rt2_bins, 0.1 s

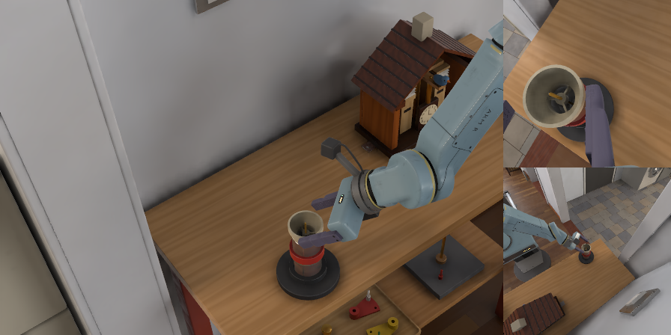R 496 430 151, 64 49 -59, 61 -79 0, 70. Camera -135 897 1080, 60 -34 -72, -56 -82 -9

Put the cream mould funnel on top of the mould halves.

0 121 122 137 128 128 128 7
